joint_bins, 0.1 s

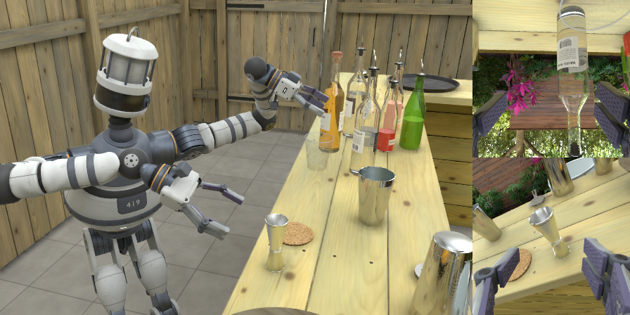R joints 132 27 86 95 -104 -38 -114, 555 56 119, 64 64 -43, 50 -77 -40, 78. L joints 156 86 104 120 -121 -114 48, 329 523 221, 66 60 -46, -67 74 -1, 103. Torso joints 398. Camera 1234 -363 594, -77 50 -40, 54 84 0

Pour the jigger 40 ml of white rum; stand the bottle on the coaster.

129 124 125 123 131 131 112 165 130 130 129 126 126 128 124 218 128
